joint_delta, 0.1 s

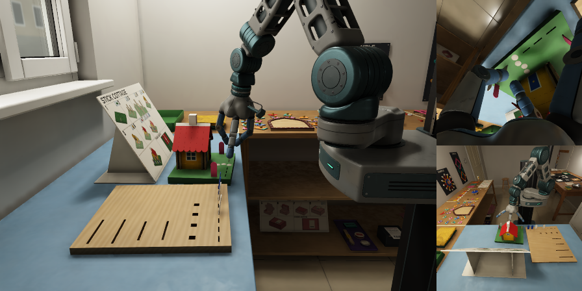R joints -51 106 25 116 -2 25 -52, 408 -205 104, 16 -18 -97, 99 -2 16, 10, tips 0 -14 158, 123 0 139, 0 15 157, -120 0 141. Torso joints 582. Base. Camera 376 774 382, 8 -95 -29, -100 -8 -1

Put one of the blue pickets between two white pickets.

R483487465529467546528502t500499500i501500500m500502500r497500498 B500500500
